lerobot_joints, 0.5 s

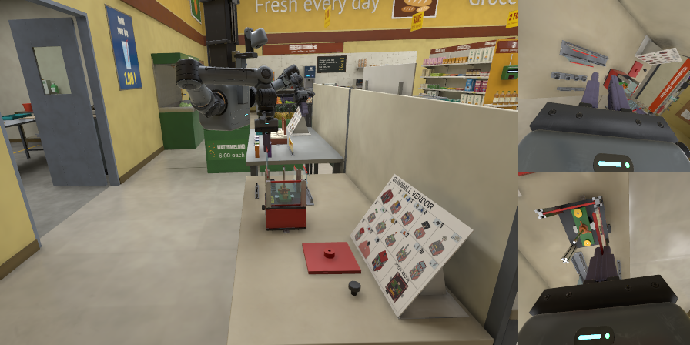R joints 144 60 -136 116 -83 23 21, 412 -374 342, 0 0 -100, -90 -44 0, 3. L joints 127 71 -98 138 -65 15 27, 405 192 416, 37 -43 -82, 53 -63 57, 20. Torso joints 424. Base. Camera 895 -1457 631, -41 85 -32, 90 43 -3
{"right_j1.pos": 143.9, "right_j2.pos": 60.3, "right_j3.pos": -135.9, "right_j4.pos": 116.2, "right_j5.pos": -82.8, "right_j6.pos": 23.1, "right_j7.pos": 21.1, "right_grip.pos": 4, "left_j1.pos": 127.0, "left_j2.pos": 71.0, "left_j3.pos": -98.3, "left_j4.pos": 137.9, "left_j5.pos": -65.2, "left_j6.pos": 15.2, "left_j7.pos": 27.1, "left_grip.pos": 22, "t1.pos": 423.5, "forward.pos": 0.0, "left.pos": 0.0, "turn_left.pos": 0.0}

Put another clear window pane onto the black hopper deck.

{"right_j1.pos": 142.2, "right_j2.pos": 60.8, "right_j3.pos": -136.3, "right_j4.pos": 115.8, "right_j5.pos": -81.7, "right_j6.pos": 21.4, "right_j7.pos": 21.2, "right_grip.pos": 0, "left_j1.pos": 127.0, "left_j2.pos": 71.0, "left_j3.pos": -98.3, "left_j4.pos": 137.9, "left_j5.pos": -65.2, "left_j6.pos": 15.2, "left_j7.pos": 27.1, "left_grip.pos": 22, "t1.pos": 423.6, "forward.pos": -0.1, "left.pos": 0.1, "turn_left.pos": 0.0}
